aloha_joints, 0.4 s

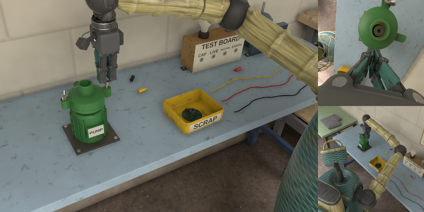R joints 103 10 101 83 -78 -105 -173, 721 160 984, 0 0 -100, 93 -37 0, 3. Torso joints 413. Camera 108 717 1519, 47 -63 -62, -78 -63 5
[1.799, 0.181, 1.770, 1.456, -1.370, -1.827, -3.012, 0.03, 0.413]

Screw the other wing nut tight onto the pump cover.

[1.799, 0.182, 1.767, 1.458, -1.370, -1.823, -3.010, 0.00, 0.412]
